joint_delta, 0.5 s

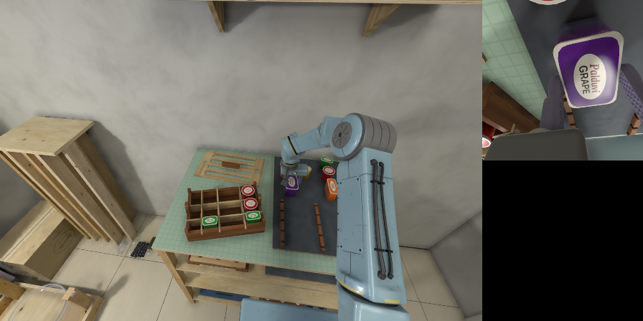R joints 4 53 20 87 -38 52 11, 638 85 73, 0 0 -100, 4 -100 0, 53. Torso joints 546. Camera 22 196 740, 73 10 -68, 13 -99 0

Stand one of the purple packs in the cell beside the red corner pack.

R501436510485513589463497
